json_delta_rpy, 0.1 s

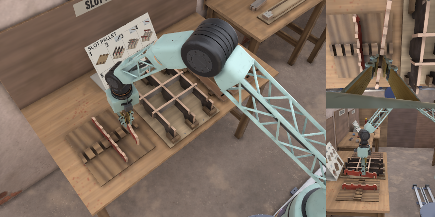R 885 278 928, 1 0 -100, -18 -98 0, 11. Base. Camera 185 649 2171, 43 -37 -83, -64 -76 1

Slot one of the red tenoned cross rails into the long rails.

{"arm": {"position": {"x": 6.5, "y": -8.7, "z": 13.3}, "rotation": {"roll": 0.3, "pitch": 0.0, "yaw": -4.2}, "grip": 0.00}}
